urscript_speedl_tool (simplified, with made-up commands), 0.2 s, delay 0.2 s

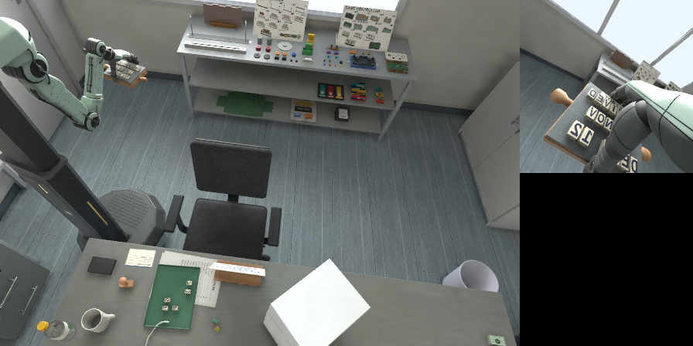R -685 1167 1404, 0 100 0, 38 0 92, 115, tips 19 -21 143, 28 130 146, 6 130 148, -15 131 143. Base. Camera 1500, 4 84 55, 100 -5 0

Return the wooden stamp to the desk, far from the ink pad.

speedl(in_tool([0.000, -0.001, 0.002, 0.00, 0.00, 0.00]), a=5)
rq_move(0)
set_thumb([0.000, 0.000, 0.000])
set_index([0.000, 0.000, 0.000])
set_middle([0.000, 0.000, 0.000])
set_ring([0.000, 0.000, 0.000])
set_base([-0.008, 0.000, 0.18])
